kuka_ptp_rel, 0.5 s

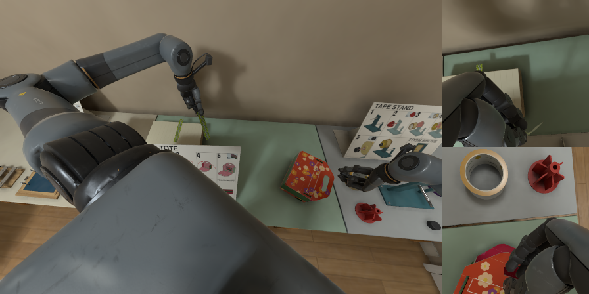R joints 55 61 -72 74 -87 64 -62, 587 -207 163, 10 72 -69, -10 -68 -73, 7, tips 17 37 122, 25 60 124, 6 60 124, -13 40 65. L joints -27 81 22 109 -94 86 -105, 375 380 292, -21 -60 -77, -33 -70 64, 0, tips 17 -40 123, 24 -52 125, 6 -53 124, -13 -42 57. Torso joints 824. Base. Head 40 60. Camera 102 42 742, 38 32 -87, 64 -77 0

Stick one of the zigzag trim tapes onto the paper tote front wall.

R: PTP_REL {A1 -0.57, A2 -0.56, A3 0.04, A4 -1.68, A5 0.94, A6 -0.35, A7 -1.89}
R: GRIP(12.6)
R: SET_thumb({thumb_x 0.4, thumb_y -0.4, thumb_z 0.6})
R: SET_index({index_x -0.3, index_y -0.4, index_z 0.1})
R: SET_middle({middle_x 0.0, middle_y -1.3, middle_z 0.1})
R: SET_ring({ring_x 0.0, ring_y 0.0, ring_z 1.2})
L: PTP_REL {A1 20.32, A2 1.54, A3 -17.29, A4 -0.76, A5 13.24, A6 0.41, A7 36.09}
